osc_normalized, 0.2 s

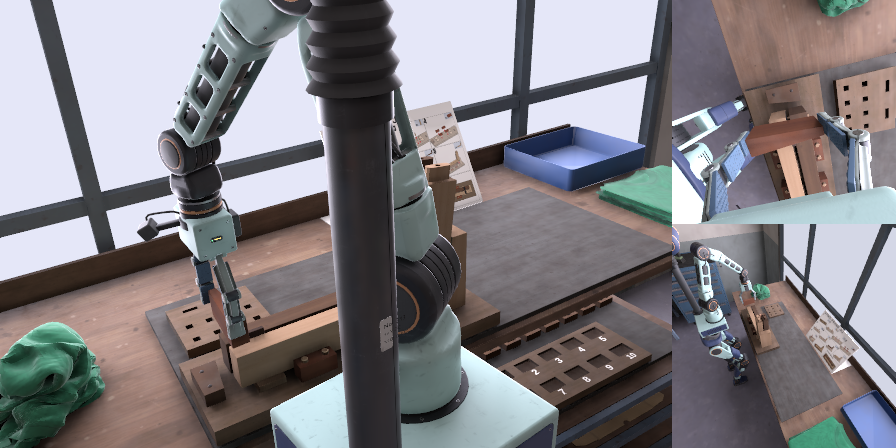R 364 107 188, 0 -1 -100, 100 -7 1, 109. Base. Camera -452 398 731, 76 -49 -43, -57 -82 -7

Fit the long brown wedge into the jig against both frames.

[-0.107, 0.136, -0.133, 0.004, 0.005, -0.111, -0.40, 0.000, 0.000, 0.000]
